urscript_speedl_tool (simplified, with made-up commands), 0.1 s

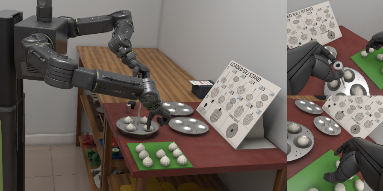R 102 599 1362, -13 97 20, 82 -1 57, 33, tips 12 8 104, 13 70 106, 5 37 63, -8 34 56, -18 33 50. L 39 504 1526, 6 88 -47, -99 0 -13, 10, tips 13 -24 105, 13 -55 106, 6 -37 55, -9 -35 50, -18 -35 45. Base. Camera 703, 3 33 94, 100 -9 0

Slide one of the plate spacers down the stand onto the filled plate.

right: speedl(in_tool([0.000, 0.000, 0.000, 0.00, 0.00, 0.00]), a=5)
right: rq_move(150)
right: set_thumb([0.000, 0.000, 0.000])
right: set_index([0.000, 0.000, 0.000])
right: set_middle([0.000, 0.000, 0.000])
right: set_ring([0.000, 0.000, 0.000])
right: set_little([0.000, 0.000, 0.000])
left: speedl(in_tool([-0.074, -0.004, 0.139, 0.00, 0.00, 0.00]), a=5)
left: rq_move(255)
left: set_thumb([0.000, 0.000, 0.000])
left: set_index([0.000, 0.000, 0.000])
left: set_middle([0.000, 0.000, 0.000])
left: set_ring([0.000, 0.000, 0.000])
left: set_little([0.000, 0.000, 0.000])
set_base([0.000, 0.000, 0.00])
